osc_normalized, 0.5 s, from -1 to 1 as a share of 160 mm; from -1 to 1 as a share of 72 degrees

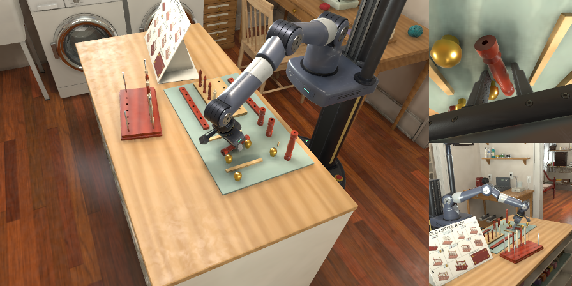R 578 230 23, -41 -14 -90, 30 -95 1, 36. Base. Camera 1029 966 891, -32 -63 -71, -91 41 4

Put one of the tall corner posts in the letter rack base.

[-0.006, -0.002, -0.004, 0.000, 0.000, 0.000, 1.00, 0.000, 0.000, 0.000]
